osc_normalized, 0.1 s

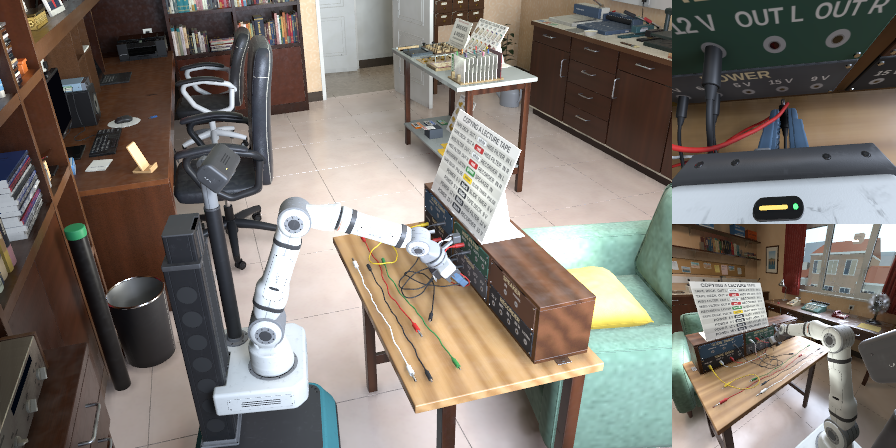R 685 -11 800, 64 11 -76, 17 -99 0, 10. Camera 257 -1567 1862, 3 88 -47, 100 -7 -7

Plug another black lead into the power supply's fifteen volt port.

[0.026, 0.001, 0.000, 0.000, 0.000, 0.000, 0.99]
